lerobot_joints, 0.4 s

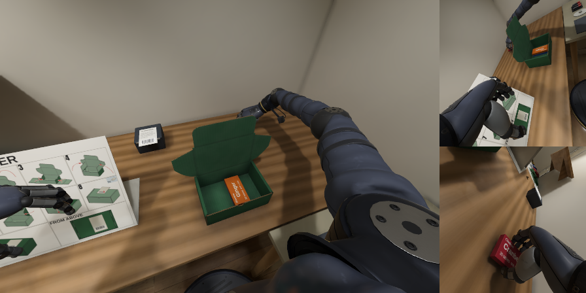R joints 77 51 -92 35 140 -67 -117, 648 -470 28, 36 -4 -93, 17 98 3, 51, tips 15 14 124, 21 79 125, 4 80 125, -13 75 122, -27 76 109. L joints 99 83 -83 134 108 -61 -8, 374 214 225, 2 -5 -100, -50 86 -5, 72, tips 15 -3 124, 21 -90 126, 4 -91 125, -13 -91 122, -28 -93 108. Torso joints 619. Base. Head -28 45. Camera 122 -38 553, 62 -33 -71, -47 -88 0
{"right_j1.pos": 76.5, "right_j2.pos": 50.6, "right_j3.pos": -91.6, "right_j4.pos": 35.5, "right_j5.pos": 139.6, "right_j6.pos": -66.8, "right_j7.pos": -117.5, "right_grip.pos": 53, "right_thumb_x.pos": 15.3, "right_thumb_y.pos": 13.6, "right_thumb_z.pos": 124.5, "right_index_x.pos": 21.3, "right_index_y.pos": 79.4, "right_index_z.pos": 125.2, "right_middle_x.pos": 3.7, "right_middle_y.pos": 80.2, "right_middle_z.pos": 125.2, "right_ring_x.pos": -12.6, "right_ring_y.pos": 75.0, "right_ring_z.pos": 121.9, "right_little_x.pos": -27.2, "right_little_y.pos": 76.2, "right_little_z.pos": 109.4, "left_j1.pos": 99.2, "left_j2.pos": 82.8, "left_j3.pos": -82.7, "left_j4.pos": 134.1, "left_j5.pos": 107.9, "left_j6.pos": -61.4, "left_j7.pos": -8.2, "left_grip.pos": 76, "left_thumb_x.pos": 14.7, "left_thumb_y.pos": -3.0, "left_thumb_z.pos": 124.2, "left_index_x.pos": 21.0, "left_index_y.pos": -90.2, "left_index_z.pos": 125.5, "left_middle_x.pos": 3.8, "left_middle_y.pos": -90.8, "left_middle_z.pos": 125.4, "left_ring_x.pos": -12.7, "left_ring_y.pos": -91.2, "left_ring_z.pos": 121.8, "left_little_x.pos": -27.9, "left_little_y.pos": -92.8, "left_little_z.pos": 107.9, "t1.pos": 618.9, "forward.pos": 0.0, "left.pos": 0.0, "turn_left.pos": 0.0, "pan.pos": -27.9, "tilt.pos": 45.1}

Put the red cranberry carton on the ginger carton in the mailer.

{"right_j1.pos": 78.6, "right_j2.pos": 52.1, "right_j3.pos": -91.4, "right_j4.pos": 38.2, "right_j5.pos": 137.9, "right_j6.pos": -67.3, "right_j7.pos": -115.0, "right_grip.pos": 38, "right_thumb_x.pos": 15.4, "right_thumb_y.pos": 25.6, "right_thumb_z.pos": 123.3, "right_index_x.pos": 21.2, "right_index_y.pos": 72.2, "right_index_z.pos": 124.4, "right_middle_x.pos": 3.7, "right_middle_y.pos": 76.0, "right_middle_z.pos": 124.3, "right_ring_x.pos": -12.6, "right_ring_y.pos": 73.6, "right_ring_z.pos": 121.8, "right_little_x.pos": -27.1, "right_little_y.pos": 76.0, "right_little_z.pos": 109.4, "left_j1.pos": 99.2, "left_j2.pos": 82.7, "left_j3.pos": -82.7, "left_j4.pos": 134.0, "left_j5.pos": 107.9, "left_j6.pos": -61.4, "left_j7.pos": -8.1, "left_grip.pos": 76, "left_thumb_x.pos": 14.8, "left_thumb_y.pos": -2.6, "left_thumb_z.pos": 124.9, "left_index_x.pos": 21.2, "left_index_y.pos": -89.7, "left_index_z.pos": 125.7, "left_middle_x.pos": 3.8, "left_middle_y.pos": -90.9, "left_middle_z.pos": 125.4, "left_ring_x.pos": -12.7, "left_ring_y.pos": -91.4, "left_ring_z.pos": 121.8, "left_little_x.pos": -27.9, "left_little_y.pos": -92.9, "left_little_z.pos": 108.3, "t1.pos": 618.9, "forward.pos": 0.1, "left.pos": 0.0, "turn_left.pos": 0.0, "pan.pos": -27.9, "tilt.pos": 45.1}
